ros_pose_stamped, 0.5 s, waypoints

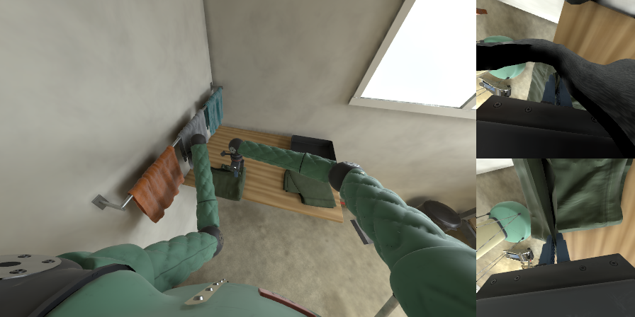R 741 116 920, -13 0 -99, 99 -2 -13, 6. L 749 331 919, -14 0 -99, 99 -2 -14, 5. Base. Head 9 46. Camera 147 12 1693, 68 11 -72, 15 -99 0
right_pose: {position: {x: 0.7410, y: 0.1163, z: 0.9205}, orientation: {x: -0.713, y: -0.698, z: 0.047, w: 0.048}}
right_gripper: {position: 0.0060}
left_pose: {position: {x: 0.7490, y: 0.3310, z: 0.9186}, orientation: {x: -0.712, y: -0.698, z: 0.052, w: 0.050}}
left_gripper: {position: 0.0049}
base: {forward: 0.0000, left: 0.0000, turn_left: 0.000}
head: {pan: 0.152, tilt: 0.798}

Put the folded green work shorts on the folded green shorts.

right_pose: {position: {x: 0.7890, y: 0.1156, z: 0.8724}, orientation: {x: -0.706, y: -0.692, z: 0.104, w: 0.106}}
right_gripper: {position: 0.0054}
left_pose: {position: {x: 0.7952, y: 0.3312, z: 0.8730}, orientation: {x: -0.705, y: -0.693, z: 0.105, w: 0.107}}
left_gripper: {position: 0.0000}
base: {forward: -0.0002, left: 0.0000, turn_left: 0.000}
head: {pan: 0.151, tilt: 0.800}
